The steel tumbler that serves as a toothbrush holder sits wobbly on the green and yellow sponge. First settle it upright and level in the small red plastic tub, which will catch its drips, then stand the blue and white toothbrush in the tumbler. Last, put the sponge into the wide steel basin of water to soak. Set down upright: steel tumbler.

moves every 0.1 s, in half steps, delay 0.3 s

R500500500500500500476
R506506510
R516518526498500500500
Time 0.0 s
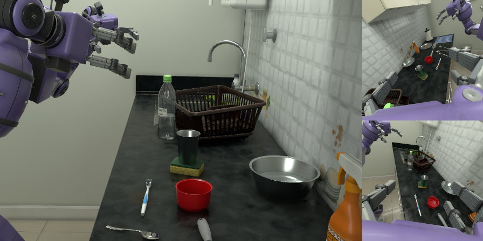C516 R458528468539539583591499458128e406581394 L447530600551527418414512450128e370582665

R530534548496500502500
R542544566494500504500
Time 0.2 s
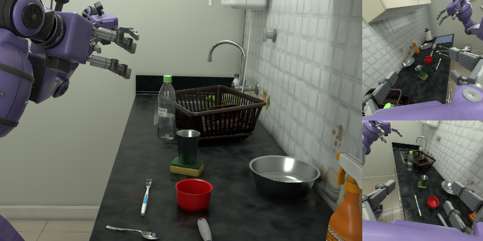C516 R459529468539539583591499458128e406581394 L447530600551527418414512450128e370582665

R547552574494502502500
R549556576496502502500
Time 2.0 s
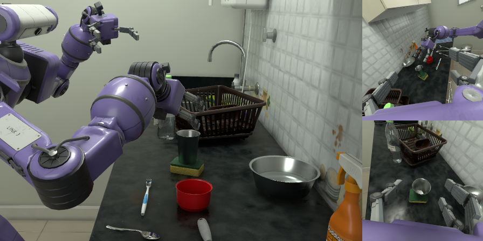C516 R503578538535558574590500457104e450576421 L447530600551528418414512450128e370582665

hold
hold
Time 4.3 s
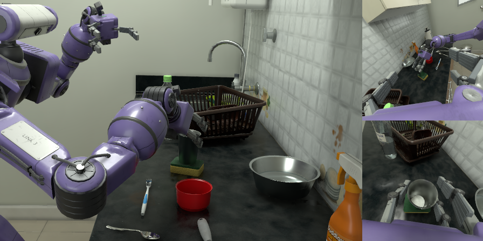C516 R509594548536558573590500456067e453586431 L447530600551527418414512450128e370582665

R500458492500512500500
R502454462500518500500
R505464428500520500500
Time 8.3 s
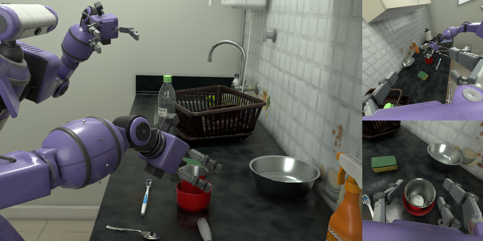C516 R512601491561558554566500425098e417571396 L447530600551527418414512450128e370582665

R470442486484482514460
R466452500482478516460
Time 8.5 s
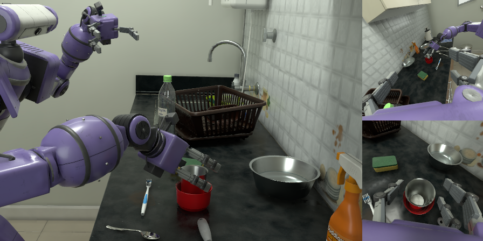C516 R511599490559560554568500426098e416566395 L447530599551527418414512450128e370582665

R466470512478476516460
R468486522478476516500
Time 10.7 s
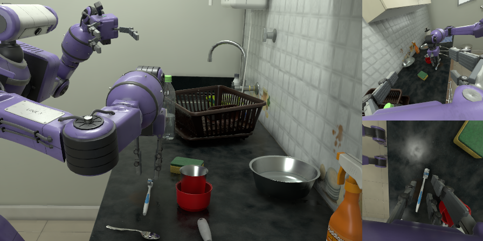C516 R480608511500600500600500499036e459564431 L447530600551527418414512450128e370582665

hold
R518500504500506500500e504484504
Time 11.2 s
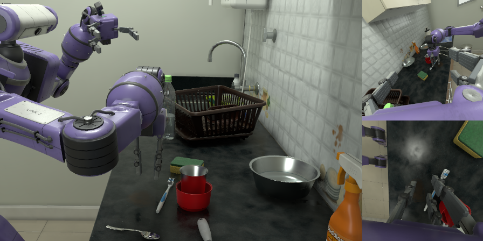C516 R480609511500600500600500498036e459563431 L447530600551527418414512450128e370582665

R548500512500516500500
R532500506500510498500
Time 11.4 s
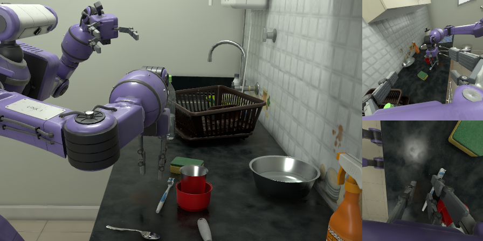C516 R485609512500600500600500493036e461561433 L447530600551527418414512450128e370582665

R516500504500504498500
hold
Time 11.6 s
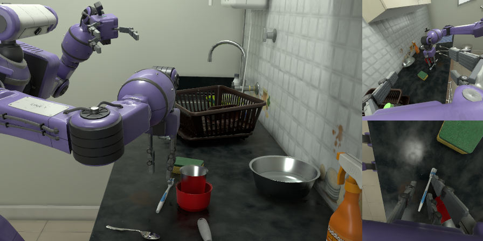C516 R491609513499600500599501486036e462560436 L447530600551527418414512450128e370582665

R500500500
hold
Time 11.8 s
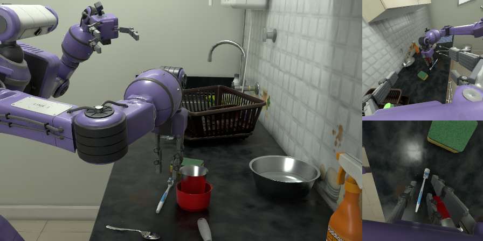C516 R494609514499600500599501483036e463560437 L447530600551527418414512450128e370582665

R500502500
R500516500
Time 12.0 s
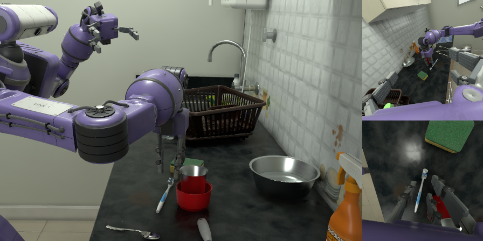C516 R494609514500600500598500483036e463561437 L447530600551527418414512450128e370582665

R502532500
R502544500
R502546500
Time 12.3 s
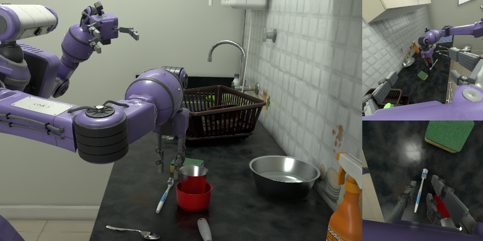C516 R494609514500600500598500483036e463561437 L447530600551527418414512450128e370582665

R500540500
R500526500
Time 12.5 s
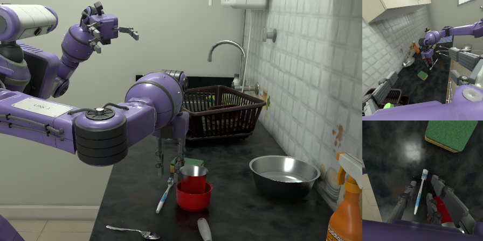C516 R495613514500600500598500483036e462564437 L447530600551527418414512450128e370582665

R500512500
hold
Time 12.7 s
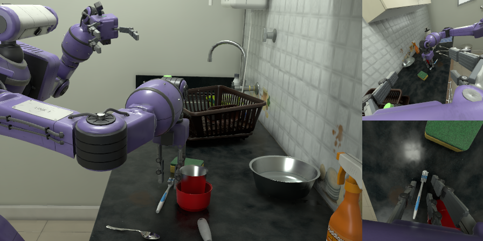C516 R495617514500600500598500483036e462565437 L447530600551527418414512450128e370582665

hold
R500500500500500500464
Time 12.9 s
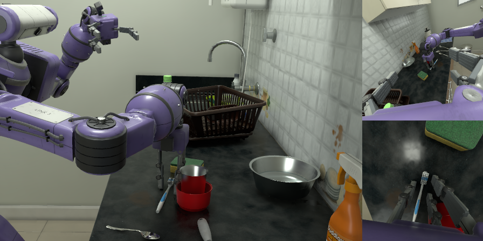C516 R495621514500600499598500483036e462567437 L447530600551527418414512450128e370582665

hold
hold
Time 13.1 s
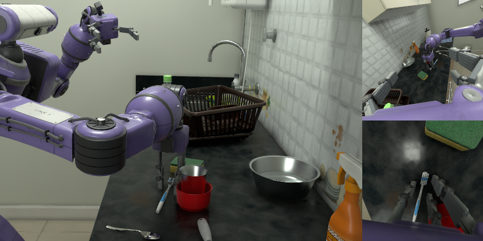C516 R495621514500600500598500483036e462567437 L447530600551527418414512450128e370582665

hold
hold
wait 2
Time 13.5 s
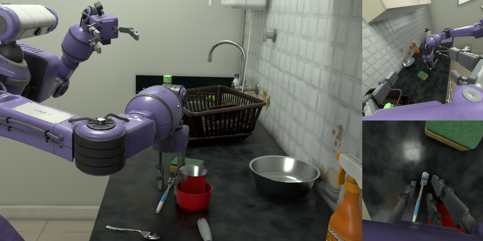C516 R495621514500600500598500483031e462567437 L447530600551527418414512450128e370582665

hold
hold
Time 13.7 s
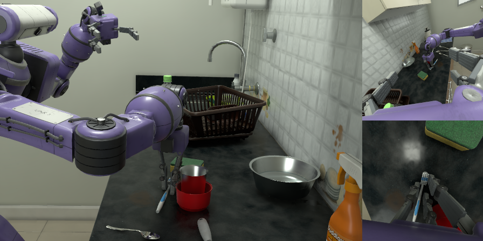C516 R495621514500600500598500483008e462567437 L447530600551527418414512450128e370582665

hold
R500478500506504498500
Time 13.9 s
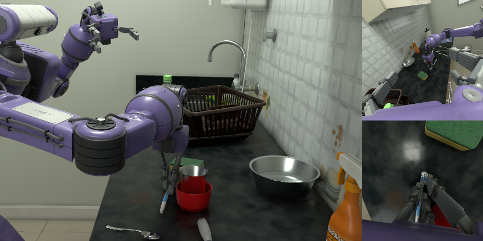C516 R495621514500600500598500483008e462567437 L447530600551527418414512450128e370582665

R502452500512510496500
R508428494520514494500
R514416490526518492500
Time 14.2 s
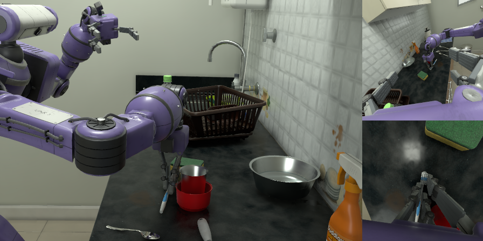C516 R495621514500600500598500482008e462566436 L447530600551527418414512450128e370582665

R520412486528520490500
R522414486528522488500
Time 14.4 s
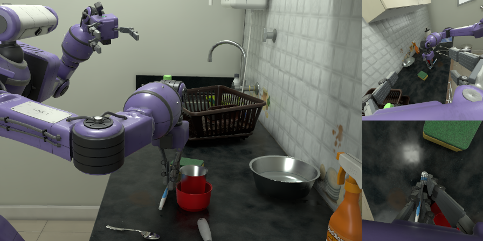C516 R495616514502600504598499479008e461565434 L447530600551527418414512450128e370582665

R522416486528522488500
R522418486528522488500
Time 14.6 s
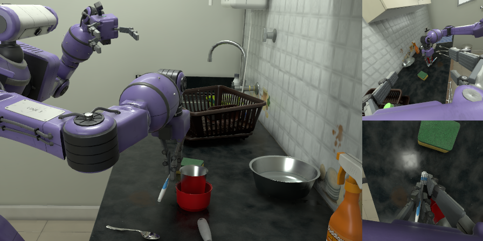C516 R497604512507598516596498471008e456560427 L447530600551527418414512450128e370582665

R522422486528522486500e464470460
R522426484526520484500e462476460
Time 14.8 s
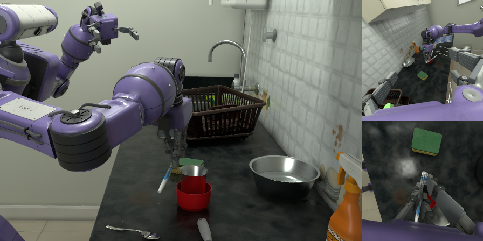C516 R499595511513596525593497462008e453558422 L447530600551527418414512450128e370582665

R522432484526520484500e460484460
R524442484526522484500
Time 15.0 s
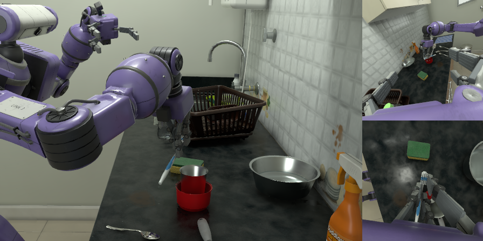C516 R501588510518593532590497456008e451556420 L447530600551527418414512450128e370582665

R524450484526522482500
R524458484524520482500
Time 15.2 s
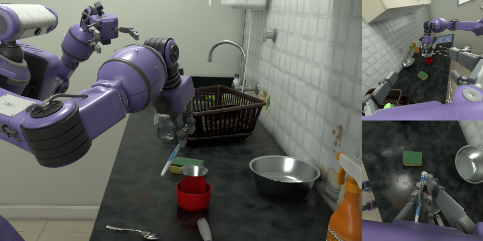C516 R504580508527588539586496449008e447553415 L447530600551527418414512450128e370582665

R522466484524520480500
R522472484522522478500
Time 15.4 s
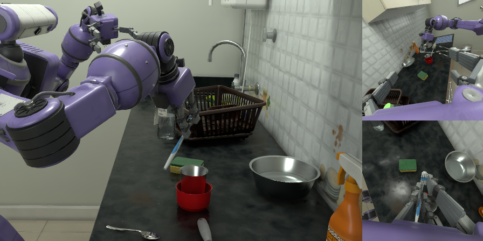C516 R506573506535582545581497442008e443552411 L447530600551527418414512450128e370582665

R522480484522522478500
R524486484522522478500
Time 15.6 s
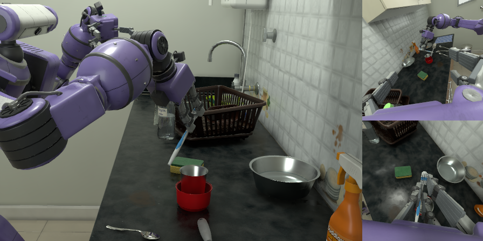C516 R509567504547573550575497434008e436551406 L447530600551527418414512450128e370582665

R524490484520522478500
R522490484520520476500
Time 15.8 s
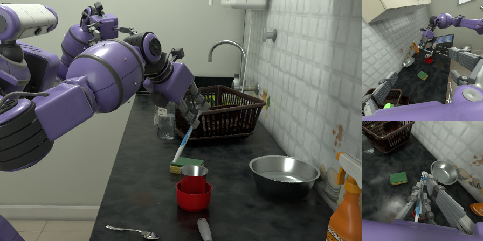C516 R512564502557564551569497427008e431551403 L447530600551527418414512450128e370582665

R520492484518518478500
R516492486516516482500
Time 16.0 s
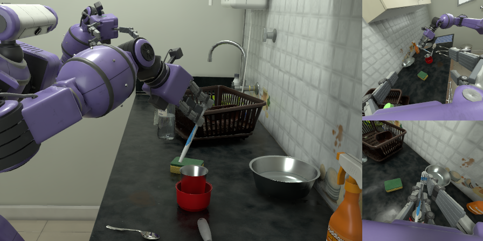C516 R514563501564557551564497423008e429551402 L447530600551527418414512450128e370582665

R512496490512512488500
R508498494508508492500
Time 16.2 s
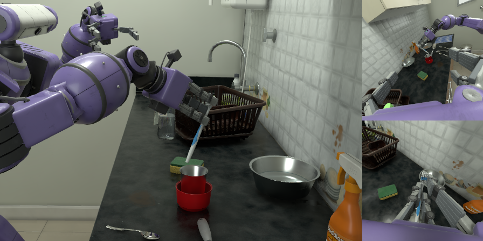C516 R517562499575545549556498417008e425552399 L447530600551527418414512450128e370582665

R504498498
R500498500500502498500
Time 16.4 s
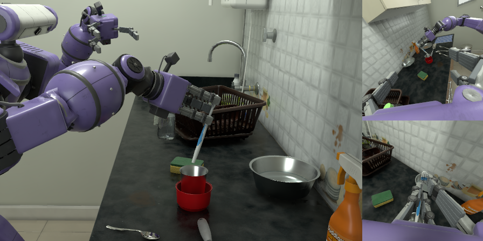C516 R518561497580537547551500414008e424554398 L447530600551527418414512450128e370582665

hold
hold
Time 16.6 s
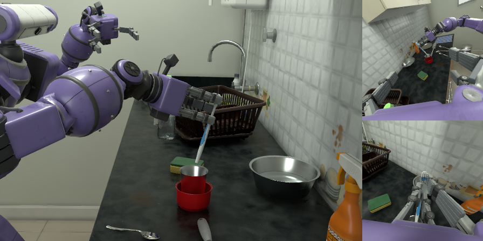C516 R519561497582534546549500413008e424555398 L447530600551527418414512450128e370582665

hold
hold
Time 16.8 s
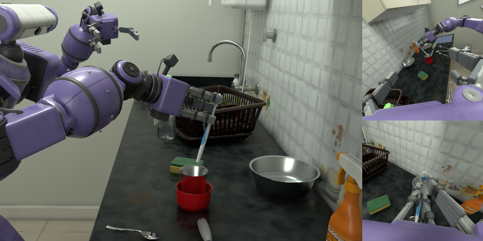C516 R519561497582534546549500413008e424555398 L447530600551527418414512450128e370582665

R502502500
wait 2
R500500498
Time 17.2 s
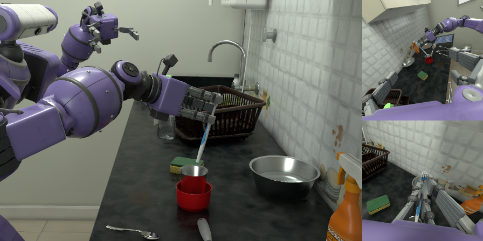C516 R519561497582534546549500413008e424555398 L447530600551527418414512450128e370582665

hold
hold
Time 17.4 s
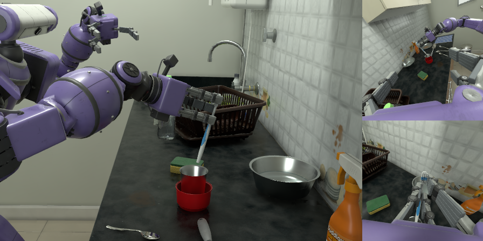C516 R519561497582534546549500413008e424556399 L447530600551527418414512450128e370582665

R498518500
R496536498e492508496
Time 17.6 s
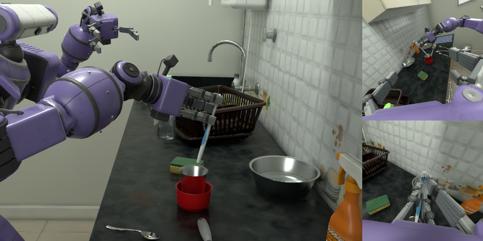C516 R519561497582534546549500413008e424555398 L447530600551527418414512450128e370582665

R494552496e488512494
R492562494
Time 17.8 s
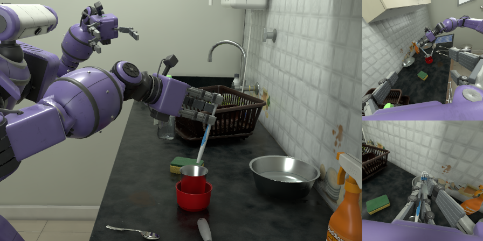C516 R519563496582534546549500413008e424556398 L447530600551527418414512450128e370582665

R490570496
R490568496
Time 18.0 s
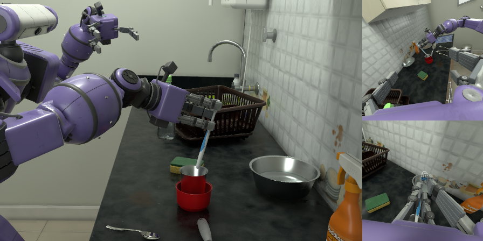C516 R519566496582534546549500413008e423557398 L447530600551527418414512450128e370582665

R492562496
R494554496e492526500
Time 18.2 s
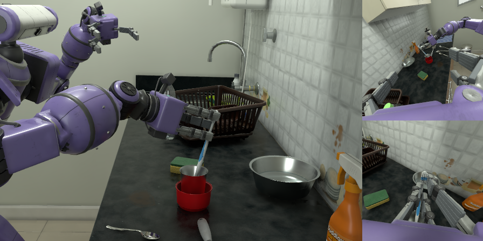C516 R517576496582534546549500413008e421561397 L447530600551527418414512450128e370582665

R494542496
R496528498
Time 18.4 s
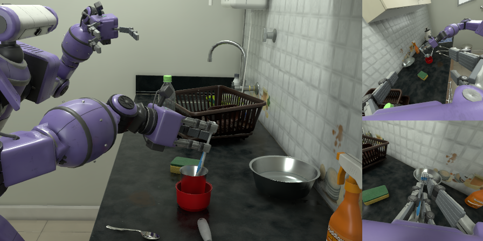C516 R517582495582534546549500413008e419565396 L447530600551527418414512450128e370582665

R498514500
hold
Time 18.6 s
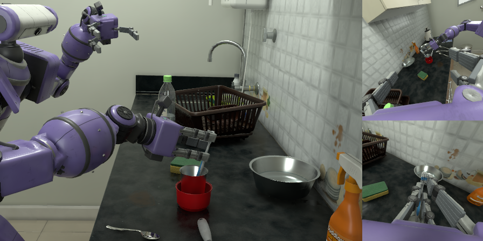C516 R516587495582534546549500413008e418567396 L447530600551527418414512450128e370582665

hold
R500500500500500500500
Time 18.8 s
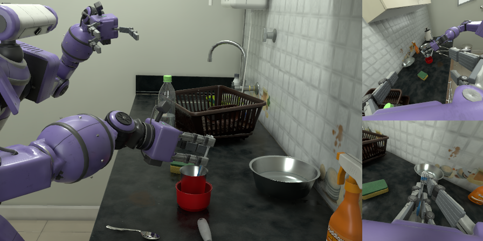C516 R516588495582534546549499413008e418568396 L447530600551527418414512450128e370582665

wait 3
R502500500500500500526
hold
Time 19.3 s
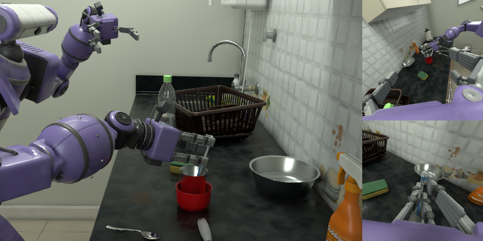C516 R516588495582534546549499413008e418568396 L447530600551527418414512450128e370582665

hold
R500500500
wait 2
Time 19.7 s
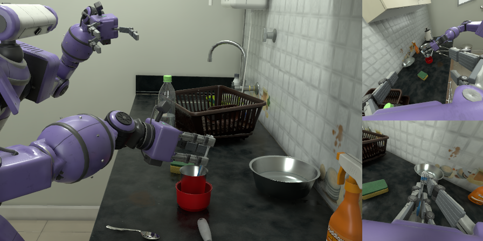C516 R516588495582534546549499413011e418568396 L447530600551527418414512450128e370582665

R494496496500502502500
R484486490498508504500
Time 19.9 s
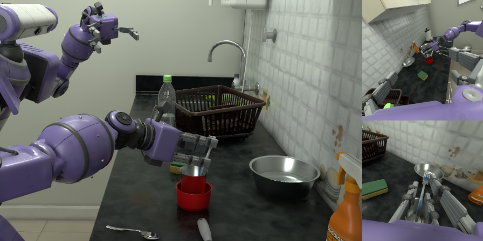C516 R516588495582534546549499413033e418568396 L447530600551527418414512450128e370582665

R474472488494516504540
R468462498492524506540
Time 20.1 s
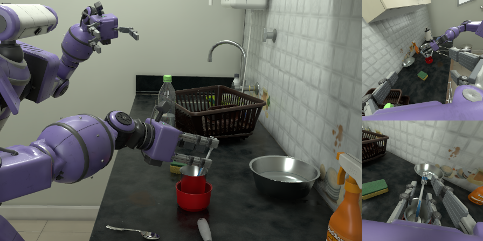C516 R515588494582534545548500412034e418568396 L447530600551527418414512450128e370582665

R476462520490528508540
R496478556490530508540e625558585
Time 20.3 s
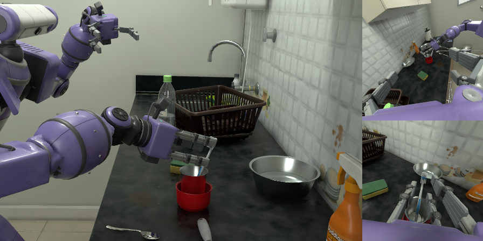C516 R513585493584536540543499410034e418566396 L447530599551527418414512450128e370582665

R513494586490532510540e661570633
R515500600490532510531e659554663
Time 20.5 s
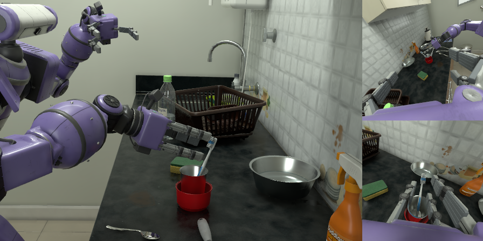C516 R509581494587540530534497406046e424568399 L447530599551527418414512450128e370582665

R509506604490532510500e637512665
R501518602490532512500e613468661
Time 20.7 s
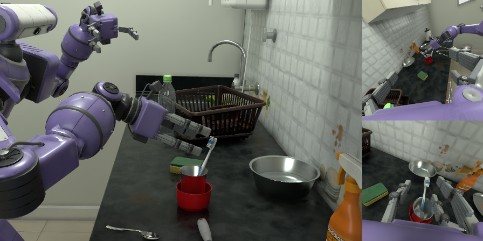C516 R511580503588544518522494403084e441575412 L447530599551528418414512450128e370582665

R495530598490532512500e589450653
R489542590492530512500e565446644
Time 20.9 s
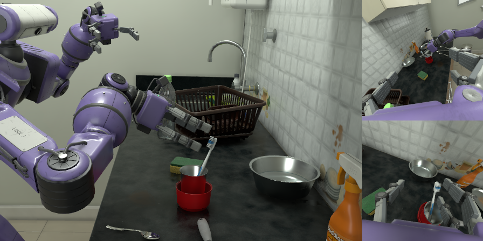C516 R512581514588548506511492401095e456577430 L447530599551528418414512450128e370582665

R481552586492528512500e549424632
R475556578494526512500e533408628
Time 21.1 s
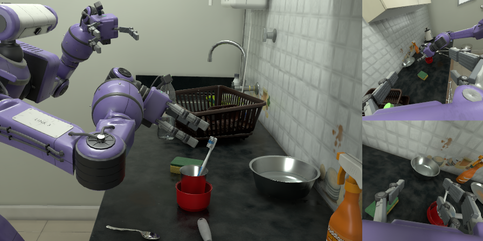C516 R512583522586551496502489401095e461575439 L447530600551528418414512450128e370582665

R472556568496526510500e517422622
R476552558496522510500e507454604
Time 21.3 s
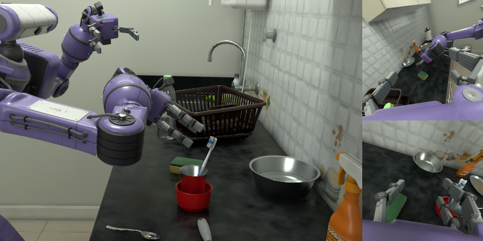C516 R510590534582555482488485402095e471564462 L447530600551528418414512450128e370582665

R480544548496516510500e499474586
R486532534498512508500e496482560
